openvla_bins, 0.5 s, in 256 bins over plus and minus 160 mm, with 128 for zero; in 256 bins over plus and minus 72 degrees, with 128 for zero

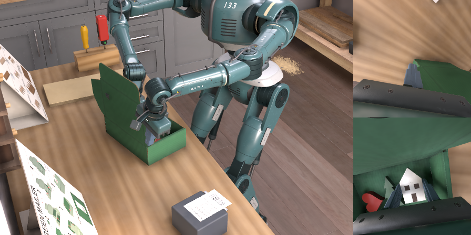R -168 28 1827, -11 88 46, -64 -42 65, 51. L -83 71 1549, -15 69 71, -62 -62 47, 0. Base. Camera 1877, -2 -83 -56

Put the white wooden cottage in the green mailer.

128 142 137 128 128 128 143 128 128 128 128 128 128 1 128 128 128
